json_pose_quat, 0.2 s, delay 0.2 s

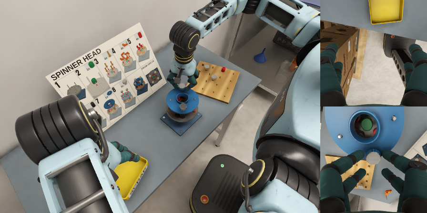R 422 -37 164, 2 -8 -100, 95 30 0, 28, tips 19 -22 131, 19 22 131, -19 22 131, -19 -22 131. L 351 390 316, 0 0 -100, 0 -100 0, 112, tips 19 66 131, 19 -66 131, -19 -66 131, -19 66 131. Base. Camera 184 406 739, 36 -44 -82, -82 -57 -5
{"right": {"position": [0.422, -0.037, 0.164], "rotation": [0.032, 0.590, 0.806, -0.025], "gripper": 0.028, "thumb": [0.019, -0.022, 0.131], "index": [0.019, 0.022, 0.131], "middle": [-0.019, 0.022, 0.131], "ring": [-0.019, -0.022, 0.131]}, "left": {"position": [0.351, 0.390, 0.316], "rotation": [0.001, 1.000, 0.000, -0.001], "gripper": 0.112, "thumb": [0.019, 0.066, 0.131], "index": [0.019, -0.066, 0.131], "middle": [-0.019, -0.066, 0.131], "ring": [-0.019, 0.066, 0.131]}, "base": [0.000, 0.000, 0.000]}

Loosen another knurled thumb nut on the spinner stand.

{"right": {"position": [0.408, -0.037, 0.162], "rotation": [0.013, 0.939, 0.343, -0.039], "thumb": [0.019, -0.022, 0.132]}, "left": {"position": [0.351, 0.389, 0.316], "rotation": [0.000, 1.000, 0.000, -0.001]}}
